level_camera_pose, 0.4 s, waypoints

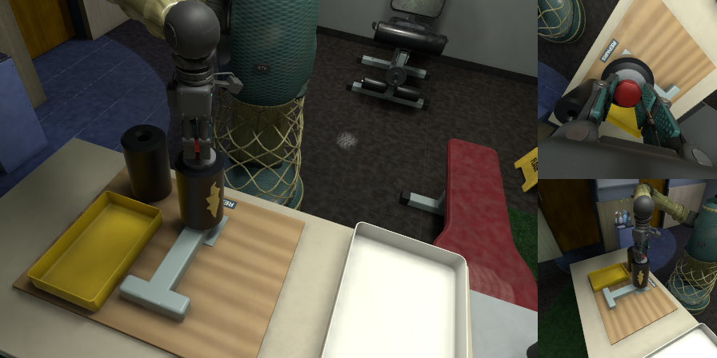R -96 490 575, 0 100 0, 6 0 -100, 39. Camera 778, 7 71 70, 100 -9 0
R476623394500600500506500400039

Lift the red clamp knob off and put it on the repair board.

R476623394500600500580500440030
